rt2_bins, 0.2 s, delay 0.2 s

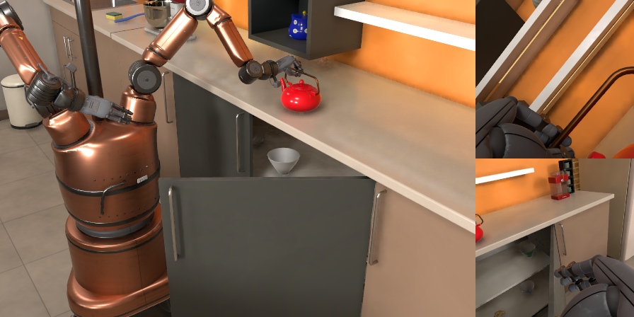R 393 -87 1101, -51 64 -57, 83 55 -12, 81, tips 13 -10 103, 18 89 104, 3 90 105, -11 90 102. L 298 681 1035, 2 77 -64, -1 -64 -77, 0, tips 13 -33 105, 18 -45 106, 3 -43 106, -11 -43 103. Camera 1790 -591 1685, -74 49 -46, 56 83 -2

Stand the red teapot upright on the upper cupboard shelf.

0 128 128 128 128 128 128 0 128 128 128 128 128 128 128 128 128 128 128 128 128 127 133 128 128 128 255 129 117 124 127 134 125 128 131 127 128 128 128
